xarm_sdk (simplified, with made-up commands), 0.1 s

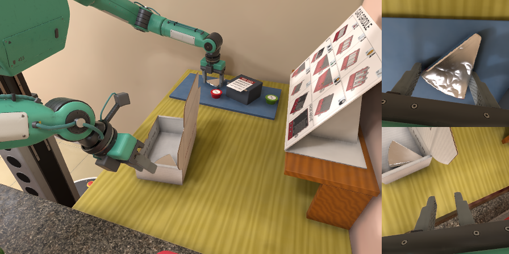R 562 -239 188, 44 36 -82, 90 -25 37, 30. L 576 514 25, 4 13 -99, 96 -27 0, 77. Base. Camera 771 -601 617, -21 76 -61, 96 27 0
right.set_servo_cartesian([562.5, -238.9, 187.7, 155.9, -25.8, 85.3])
right.set_gripper_position(234)
left.set_servo_cartesian([576.1, 514.4, 25.4, 179.8, -8.1, 74.6])
left.set_gripper_position(594)
base.move(0.0, 0.0, 0.0)

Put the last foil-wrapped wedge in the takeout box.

right.set_servo_cartesian([562.7, -238.6, 187.7, 155.9, -25.8, 85.3])
left.set_servo_cartesian([576.3, 515.3, 26.4, 179.6, -8.1, 74.7])
left.set_gripper_position(576)
base.move(0.0, 0.1, 0.0)
